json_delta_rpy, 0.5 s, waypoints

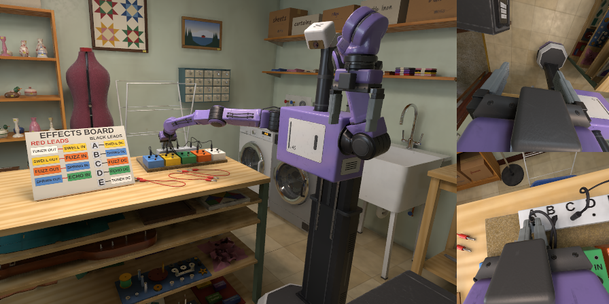R 408 -884 955, -2 -68 -73, -100 3 0, 11. L 382 397 1303, 0 0 -100, 0 -100 0, 94. Base. Camera 1002 859 1413, -50 -83 -26, -86 51 3

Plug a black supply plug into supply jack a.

{"right": {"position": {"x": 0.3, "y": 4.5, "z": 0.0}, "rotation": {"roll": 1.1, "pitch": 0.0, "yaw": -0.1}, "grip": 0.00}, "left": {"position": {"x": 1.7, "y": -2.6, "z": 0.1}, "rotation": {"roll": 0.1, "pitch": 0.1, "yaw": 0.0}}, "base": {"forward": 0.9, "left": 0.0, "turn_left": 0.0}}
